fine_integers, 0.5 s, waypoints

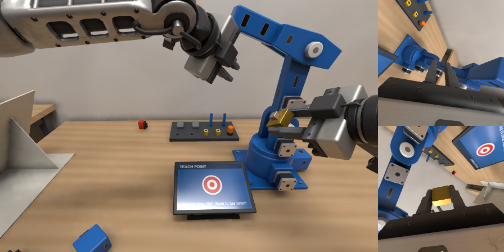R 477 -83 265, 65 61 -45, -74 40 -53, 40. L 549 33 348, 74 -40 -54, 40 -39 83, 19. Base. Head 15 30. Camera 128 23 435, 84 22 -50, 26 -97 0
47740,-8327,26455,-13086,15590,719,3980,54877,3345,34764,19990,9926,6946,1949,0,0,0,2621,5239

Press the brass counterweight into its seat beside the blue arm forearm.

56434,-19216,31172,-11579,12327,-3103,2758,60878,-6400,32140,16685,6501,5297,1349,-2,-4,-1,2622,5238
